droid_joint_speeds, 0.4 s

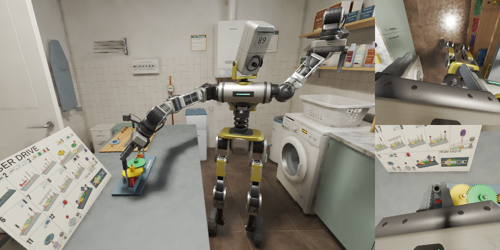R joints 81 30 -71 46 -147 82 73, 671 -432 169, 35 -58 -73, -86 -52 0, 16. L joints 23 141 12 103 149 -110 19, 229 332 466, 0 0 -100, 0 -100 0, 110. Torso joints 463. Base. Camera 1208 17 507, -90 -30 -32, -30 95 -3

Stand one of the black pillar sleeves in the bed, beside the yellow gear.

[-0.03, 0.00, -0.01, 0.00, -0.01, -0.03, 0.02, 1.00, 0.00, 0.00, 0.00, 0.00, 0.00, 0.00, 0.00, 0.00, 0.000, 0.000, 0.000, 0.000]
